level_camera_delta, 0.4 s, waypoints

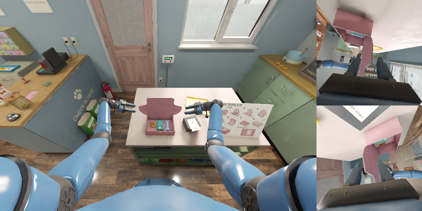R 230 683 521, -78 59 22, -30 -5 -95, 46. L -201 683 540, 86 50 15, -17 0 99, 46. Base. Head 0 50. Camera 1737, 0 77 64, 100 0 0

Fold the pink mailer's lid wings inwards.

R499501513508487511500 L500500500500500500500 B500500500 E504501
